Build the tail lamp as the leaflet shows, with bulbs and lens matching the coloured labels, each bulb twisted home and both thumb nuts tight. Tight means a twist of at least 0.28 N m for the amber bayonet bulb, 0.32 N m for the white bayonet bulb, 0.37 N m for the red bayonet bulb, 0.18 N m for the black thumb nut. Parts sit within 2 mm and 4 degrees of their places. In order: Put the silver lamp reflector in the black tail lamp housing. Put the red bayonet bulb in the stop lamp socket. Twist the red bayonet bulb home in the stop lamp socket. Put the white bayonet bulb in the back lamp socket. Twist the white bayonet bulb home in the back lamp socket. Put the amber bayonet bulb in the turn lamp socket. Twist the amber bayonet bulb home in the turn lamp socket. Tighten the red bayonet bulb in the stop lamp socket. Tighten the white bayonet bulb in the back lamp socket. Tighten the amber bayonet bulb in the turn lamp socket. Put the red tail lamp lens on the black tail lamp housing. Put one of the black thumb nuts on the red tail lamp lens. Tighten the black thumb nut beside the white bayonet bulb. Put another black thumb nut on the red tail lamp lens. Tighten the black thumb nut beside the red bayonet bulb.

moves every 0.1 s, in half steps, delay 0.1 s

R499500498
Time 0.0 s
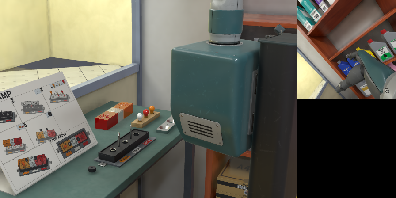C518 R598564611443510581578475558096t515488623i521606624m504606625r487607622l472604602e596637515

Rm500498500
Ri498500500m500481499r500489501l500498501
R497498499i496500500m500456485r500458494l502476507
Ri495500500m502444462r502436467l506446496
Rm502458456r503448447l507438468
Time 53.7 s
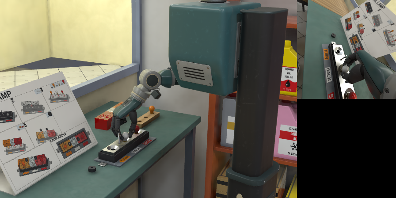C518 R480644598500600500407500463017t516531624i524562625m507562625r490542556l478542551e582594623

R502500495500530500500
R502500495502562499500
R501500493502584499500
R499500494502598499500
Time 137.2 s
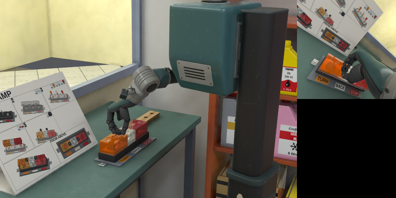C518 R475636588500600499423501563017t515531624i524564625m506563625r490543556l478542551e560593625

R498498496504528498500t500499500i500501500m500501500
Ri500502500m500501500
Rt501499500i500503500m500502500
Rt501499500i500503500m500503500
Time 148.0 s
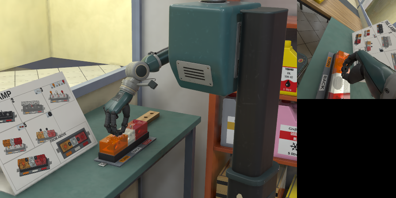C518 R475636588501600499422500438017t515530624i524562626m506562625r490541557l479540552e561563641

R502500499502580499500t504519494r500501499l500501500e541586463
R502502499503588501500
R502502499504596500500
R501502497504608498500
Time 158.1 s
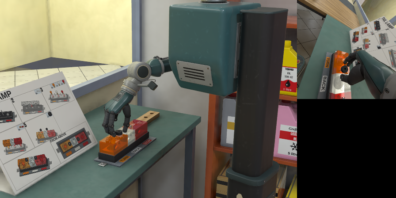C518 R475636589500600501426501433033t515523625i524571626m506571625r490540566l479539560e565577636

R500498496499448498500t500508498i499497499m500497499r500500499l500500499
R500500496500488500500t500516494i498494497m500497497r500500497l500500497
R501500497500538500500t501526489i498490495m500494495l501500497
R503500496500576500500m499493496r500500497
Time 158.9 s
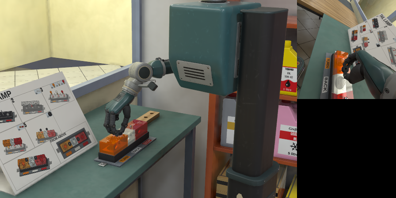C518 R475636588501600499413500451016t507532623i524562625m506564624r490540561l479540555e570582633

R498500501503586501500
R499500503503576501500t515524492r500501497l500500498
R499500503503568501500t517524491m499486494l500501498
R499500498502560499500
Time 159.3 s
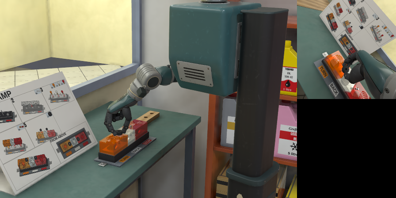C518 R475636588500600500401500511015t506533623i525562625m507564625r490540559l479540553e573594624

R499500494502554499500t518523492i496488496m499490496r499501499
R499500489500548500500t518523491i496487495m499494497l500501499
R495498487499544498500t518522491m499496499r500501499
R495498487501542497500
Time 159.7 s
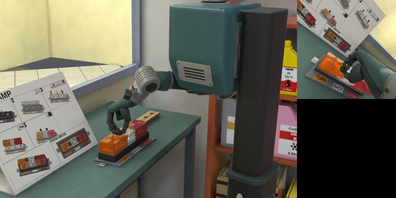C518 R475636590499600500414499551011t508535623i524563625m506558622r490541557l478541552e569603616

R492498484500538500500t519521492i498486495m500501501r500502499
R491498482500536500500t509522492i499487496m500497499
R489498483500536500500e464518469
R489496483500534500500
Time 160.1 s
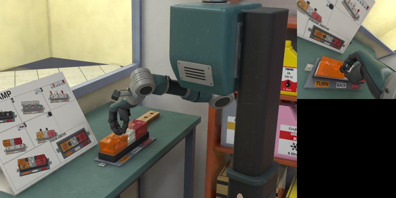C518 R476637590500600500433500574006t506538622i524562625m505555622r490543556l478542551e563609609

R490496485500520500500
Rt514517495
Rt514515496i498490497
Rt514513496i498491497m501497499
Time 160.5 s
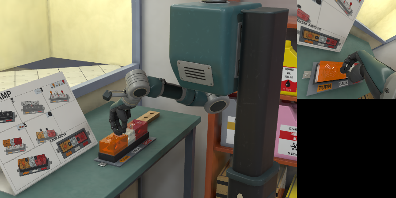C518 R475637590500600501447499585003t502540620i524561625m505556622r490543556l478542551e559611605

R498500496500500500500t514511498i498492498m501498500
Rt514511497
hold
R496500493t513514497i498490498m500496499
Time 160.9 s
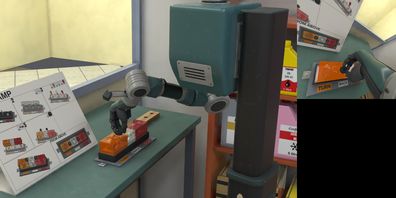C518 R475637590500600501448499585004t503540621i525561625m506556623r490543556l478542551e560611605

R501500497500500500500
hold
hold
hold
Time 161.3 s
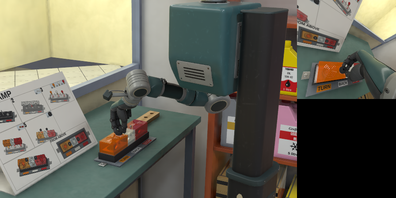C518 R476636590499600502448498586003t504540622i525560626m506554623r490543556l478542551e560611605

R501500497500500500500
hold
Rt512516495i497488496m499496499
hold
hold
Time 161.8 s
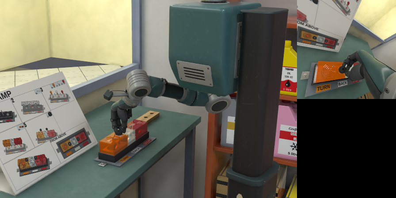C518 R476636591499600502449498586000t506542622i525560626m506553623r490543556l478542551e561611605

hold
R496500493500498500500m500496498
R491498487497490499500t510510497i498492497m500498499r500500501l500500501
R486498478496482497500t509496501i499501499m501508501r500498504l500500503
R486498478497482499500t509483503i501511500m501517502r500497508l501498506
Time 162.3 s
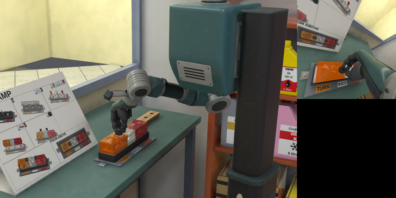C518 R476636591499600501447499585000t506542622i525559626m506554623r490543556l478542551e561610605

R488498481497484499500t508479503i501513500m501518502r500498505l501498507
Rt511478503i499512500m500513501
R495498491500494500500t513485500i499506499r500500502l500499503
Rt504495500i499501500
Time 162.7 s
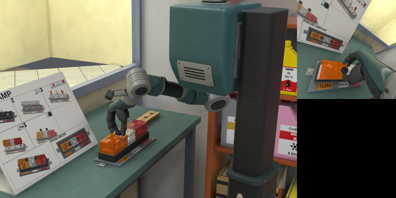C518 R474636588500600500439500579034t512523625i525572626m507572625r490540562l479540558e560610606

Rt500501500r500500502
Rt498504500r500500502
hold
R500500496500494500500t499503500i500499500m500498500
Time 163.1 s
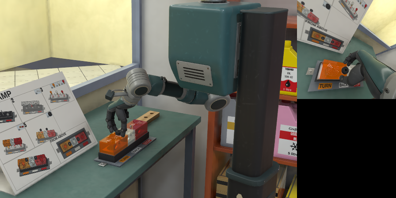C518 R474636588500600500437500578040t516519625i524573626m506574625r490540565l478539559e560609607

R504500498500462500500t500506499i500496499m500497499
R507502501500430500500t500502500i500499500m500499500
R508502503498414501500e558438573
R504500500498410501500
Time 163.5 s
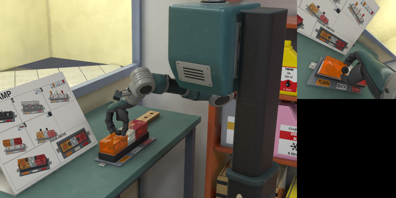C518 R475636588501600500419500559033t515523624i524571625m506571625r490540566l479539559e566605613

R503500496497410499500
R500500496497412499500t500502500i500497500m500497500
R498500496498412501500t500507500i500491500m500492500
R499500498498416501500t500511500i500488500m500488500
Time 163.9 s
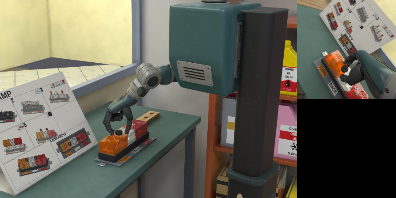C518 R475636588501600500400501496034t515522624i524571626m506572625r490540566l479539559e573591626

R500500500498446501500t500502500i500498500m500499500
R501500497498484501500t500510497i499495498m500496498r500500499l500500499
R503500496500536500500t501519493i498491496m500493496r500500497l501500497e518534477
R503500496500576500500t502525491i498486496m499488495
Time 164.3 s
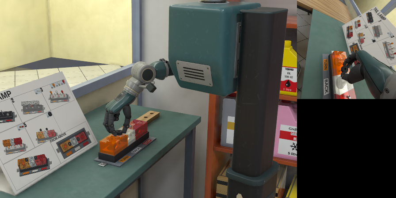C518 R475636588500600500409500458021t516529624i524565626m506565625r490540566l478539559e571584632

R501500497500584500500i498487496r500500497
R500500500502576499500t507523492m499487495r500500497l501501497
R499500503502568499500t511523492
R500498500503560501500r500500497
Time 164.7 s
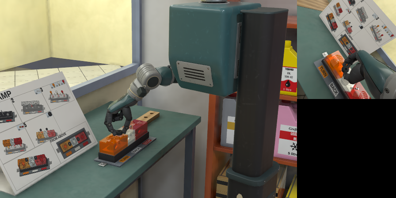C518 R475636588500600499401500511016t508532623i524562625m506564625r490540562l479539556e573596623

R499498498502554499500t514523492r500501497l500500498
R499498498502550499500
R499498498502546499500t515523491m499487494r500501498l500500498
R499498498502542499500
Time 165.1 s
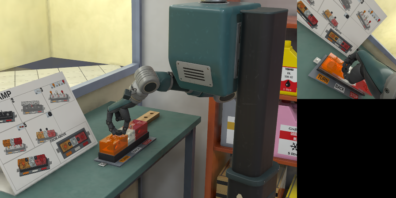C518 R475636588500600499413500550016t508532623i524561625m506564625r490541558l479540553e569605614

R498498496502540499500t517524491i497489496r499501498l500501499
R496498493502540499500t517523491i497487495m500491496l500501499
R495498494502538499500
R494498492500534500500t518524491m500492497r500502499l500501499
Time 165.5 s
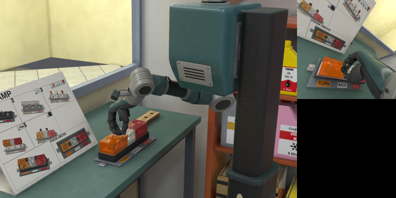C518 R475636589500600500433500574014t508533623i525562625m505561623r490542557l479541552e564610606

R494498492500522500500
Rt520524491i497486495m500495499
hold
hold
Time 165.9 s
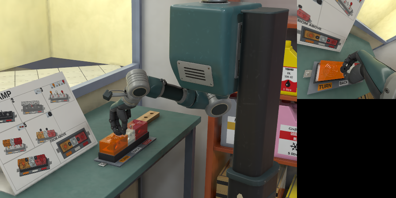C518 R476637589500600500447500585012t508533623i524562625m505558623r490543556l478542551e560613601

R498500496500500500500
hold
Ri496485494m500497498
R495500494
Rt514520492i497486495m500498499
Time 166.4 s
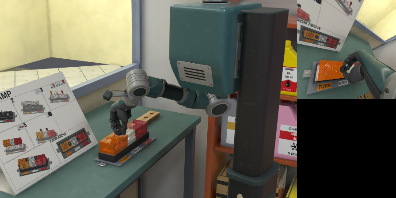C518 R476637590501600501447500585011t509533623i524563625m505557623r490543556l478542551e561613602

R492498489498494501500t507509498i500494498m500499500
R487498484498486501500t500499500i501500500m500500501
R485496485498484501500i501501500m500501500
R488496486498486501500t502498500i500502500m500502500
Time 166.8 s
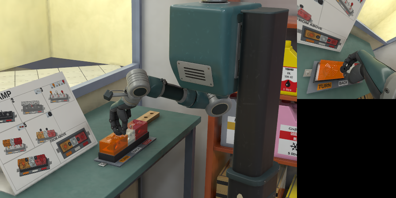C518 R476637589501600500444500583013t508532623i524563625m505557623r490543556l478542551e561613602

R491496487499490503500t503499500i500503500m500502499
R494496488499492503500t504496500i500505500m500504500
Rt508490501i500509501m501512501r500499502l500499501
R498498492500496500500t509490501i500507500m501513501r500498506l501498506
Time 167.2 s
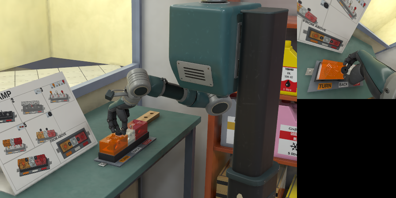C518 R474636588500600500439500579022t507528623i524567625m505563624r490543556l478542551e561612603

R500500496t506493501i500504500m501512501r500498504l500498504
Rt502499501m501504501r500498507l501498504
Rt500501500m500499500l500499504
Rr500499505
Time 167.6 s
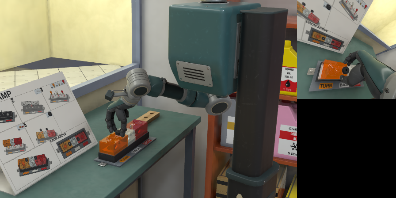C518 R474636588500600500438500578041t515519624i524573625m506576625r490541561l478539555e561612603

Rr500500502
R502500499m500499500r500500501
Rl501500501
hold
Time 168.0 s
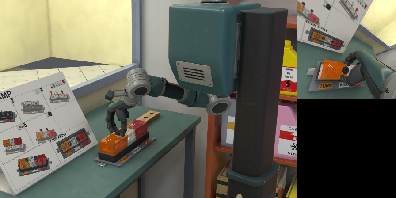C518 R474636588500600500437500578038t515520624i524573625m506574625r490540566l478539559e562612603

hold
R500498496e496492513
Re489472540
Re482456557
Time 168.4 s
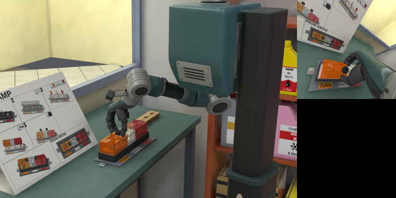C518 R474636588500600500437500578038t515520624i524573625m506573625r490540566l479539560e561611605

R500500500e480450560
Re476448558
Re474444554
R502498499e472442551
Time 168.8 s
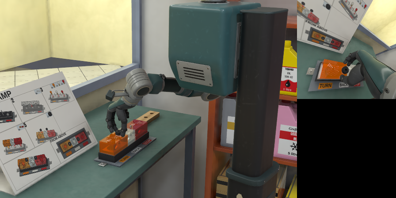C518 R474636588500600500437500578038t515520624i524573625m506573625r490540566l479539560e556601617

Re472442546
Re469440541
Re467438535
Re474448527
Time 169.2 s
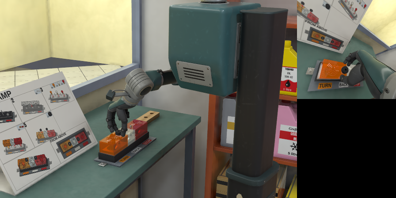C518 R474636588500600500437500578038t515520624i524573625m506573625r490540566l479539560e550589626

hold
R501500497
hold
hold
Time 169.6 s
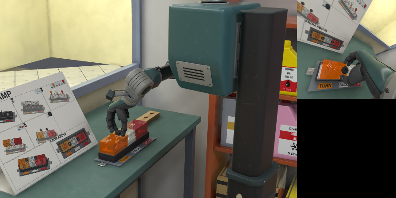C518 R474636588500600500437500578038t515520624i524573625m506573625r490540566l479539560e546582629

R499496498
R499478498
R501454497
R501426497e487468514
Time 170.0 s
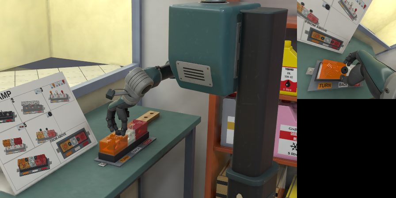C518 R474634588500600500437500578038t515520624i524573625m506573625r490540566l479539560e546582630

R499404498t500499500i500502500m500502500e481458516
R490392507500498500500e480448517
R478392518500496500500
R458412540501490497500
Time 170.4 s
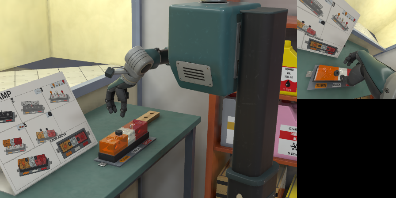C518 R474615589500600500437500578040t515520624i524575625m506574625r490540566l479539560e543573633

R439436561501486497500
R425462573500484500500
R419484578501482502500e506472511
R416494582501478502500e502474508
